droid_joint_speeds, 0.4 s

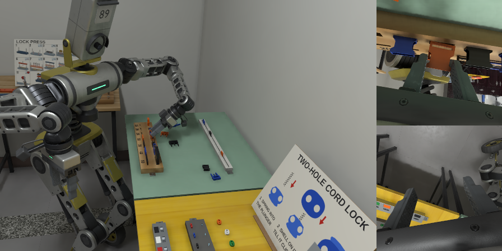R joints 138 77 -125 104 -78 99 -56, 381 -410 222, 0 0 -100, -98 17 0, 70. L joints 52 83 -77 123 -59 79 -110, 206 235 60, -51 -53 -68, 68 -73 7, 36. Torso joints 333. Base. Camera 995 -867 790, -43 78 -45, 86 51 7

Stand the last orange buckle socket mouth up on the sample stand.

[0.00, 0.00, 0.00, 0.00, 0.00, 0.00, 0.00, 0.36, -0.07, -0.16, -0.04, -0.30, 0.24, 0.19, -0.13, 0.99, 0.000, 0.000, 0.000, 0.000]
